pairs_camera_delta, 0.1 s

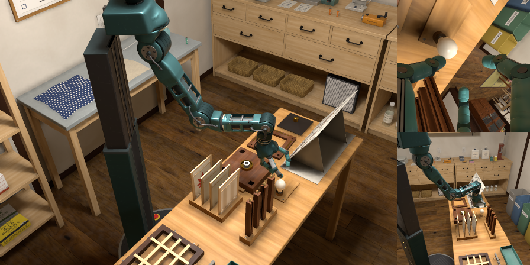R 341 157 1764, 53 79 31, 67 -16 -73, 63, tips 0 -40 152, 35 20 153, -35 20 153. Base. Camera 1407, -5 -77 -63

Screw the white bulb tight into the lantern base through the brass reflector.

position x=+5 y=+10 z=+2 rotation rx=-3.2 ry=-6.3 rz=-4.8 grip=+1 thumb thumb_x=+0 thumb_y=+0 thumb_z=+0 index index_x=+0 index_y=+0 index_z=+0 middle middle_x=-1 middle_y=+0 middle_z=+0 | base forward=+0 left=+0 turn_left=+0.0
